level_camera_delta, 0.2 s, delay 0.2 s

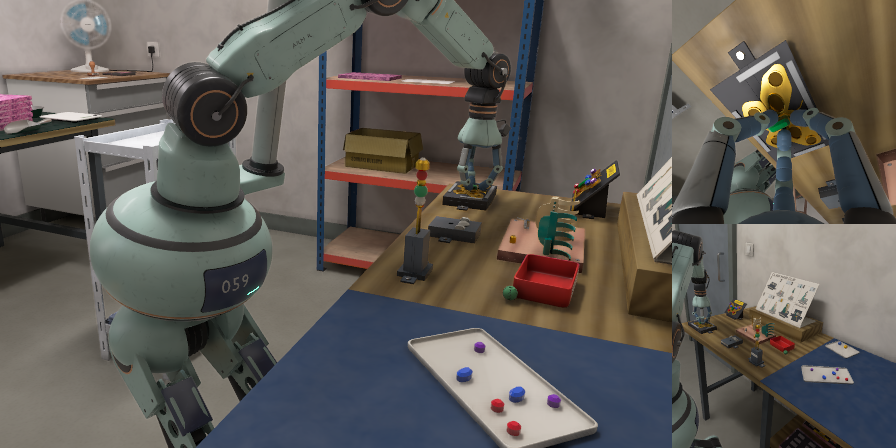R 325 332 1295, -1 100 -1, 14 0 -99, 18, tips 0 -17 146, 15 9 146, -15 9 147. Base. Camera 1172, 1 32 95, 100 -2 0

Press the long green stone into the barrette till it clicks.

R494490502500500500501t500499500i500500500m500500500
